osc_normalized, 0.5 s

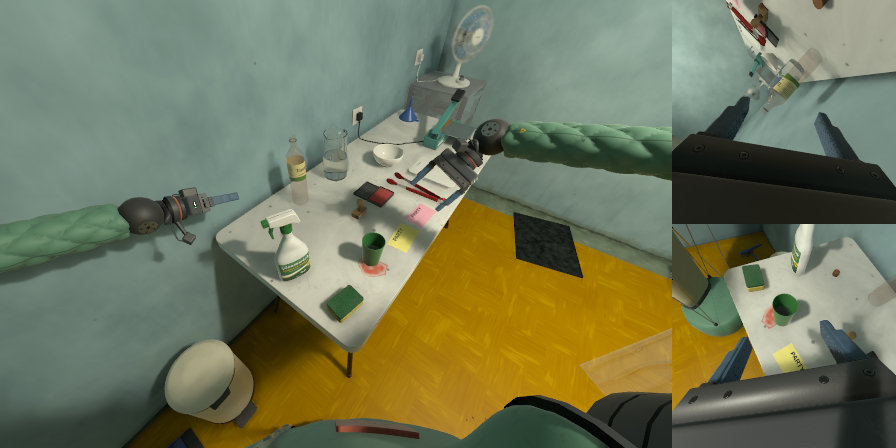R 656 -332 255, -16 70 -70, 85 46 27, 92. L 738 243 228, 60 -73 -33, 53 67 -51, 88. Camera 142 -10 709, 68 -8 -72, -12 -99 0

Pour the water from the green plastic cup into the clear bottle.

[-0.093, 0.047, -0.233, 0.118, 0.080, -0.149, -0.67, 0.217, -0.145, -0.126, -0.068, -0.177, 0.017, -0.60]
